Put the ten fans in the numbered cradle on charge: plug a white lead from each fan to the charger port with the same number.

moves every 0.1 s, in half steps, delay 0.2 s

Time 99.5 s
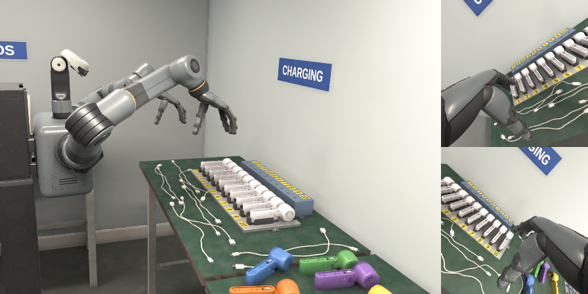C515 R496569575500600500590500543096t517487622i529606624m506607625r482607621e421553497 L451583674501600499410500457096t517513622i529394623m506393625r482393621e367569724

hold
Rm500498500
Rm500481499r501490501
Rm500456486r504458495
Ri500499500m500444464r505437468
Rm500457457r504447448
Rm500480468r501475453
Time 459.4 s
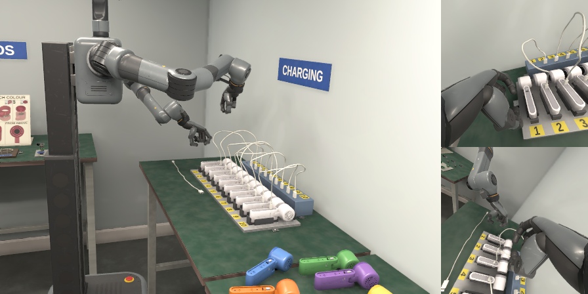C515 R509575684492600496486503599006t517531607i525562609m506544575r487540566e469536590 L480623726521592466415500447015t517476608i526431609m506456574r487460566e387554788

L494500503500502502500
hold
R500500498
R498500500 B499500501
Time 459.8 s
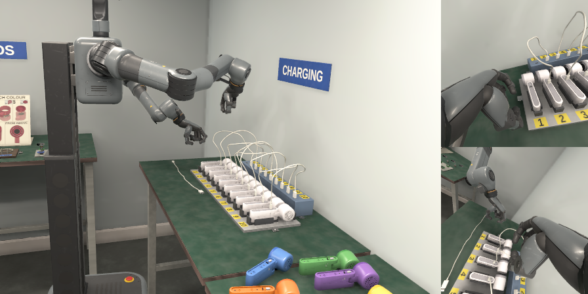C515 R510575684492600496486503599006t517531607i525562609m506544575r487540566e469536590 L476622728520592466415499448015t517476608i526431609m506456575r487460566e382550790

B491500511
B478499527
R494496503 L492498501 B467499543
L486496503500498498500 B465499545
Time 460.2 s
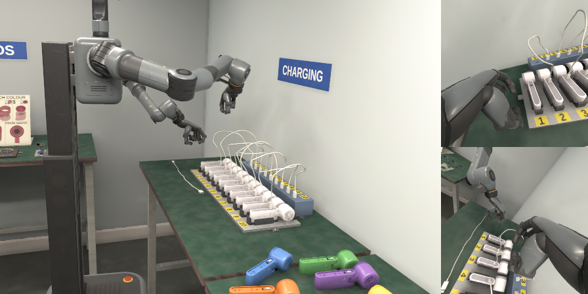C515 R506576687492600496483503599006t517531607i525562609m506544575r487540566e467536592 L472623731520592467417498445015t517476608i526431609m506456575r487460566e374550790

B473499533
hold
R518508494 L516504497
hold
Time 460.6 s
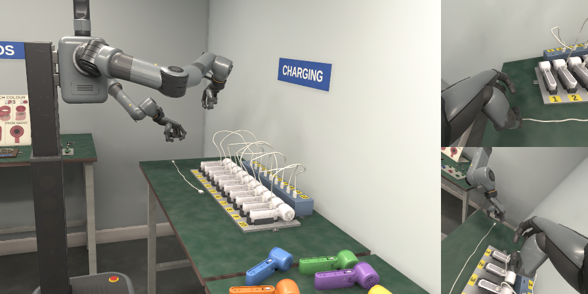C515 R488573699494600495473503596006t517531607i525562609m506544575r487540566e463536600 L449622738525592469423500436015t517476608i526431609m506456575r487460566e350550786

R512508499
hold
hold
hold
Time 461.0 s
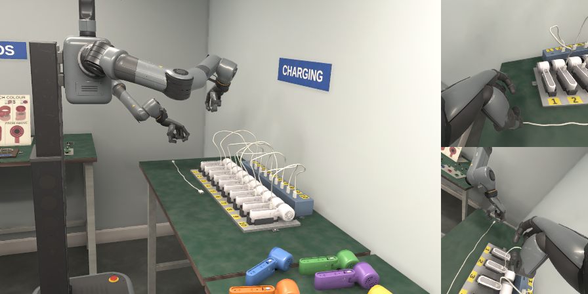C515 R493575697492600495474503597006t517531607i525562609m506544575r487540566e463536599 L454623737524592469422499437015t517476608i526431609m506456575r487460566e353550787

hold
hold
hold
hold
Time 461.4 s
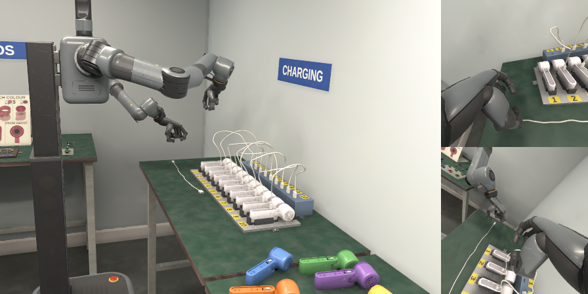C515 R491575697493600495474503597006t517531607i525562609m506544575r487540566e463536599 L453622737524592469423499437015t517476608i526431609m506456575r487460566e352550787

R494496501
R496496500e502506500 L498498500e500504502
Re502510500 Le499508506
Re502514502 L502498500e499510506
